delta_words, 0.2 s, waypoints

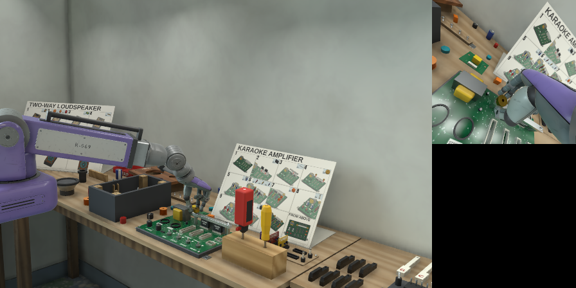R -57 570 1609, 0 100 0, 72 0 69, 24, tips 15 27 122, 24 65 123, 6 66 124, -8 28 66, -17 31 57. Base. Camera 646, 1 21 98, 100 -3 0

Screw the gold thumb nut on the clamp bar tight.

R right 0 ccw 27 open 10t500496500i499507499m500504499r499502507l499500508 B500500500
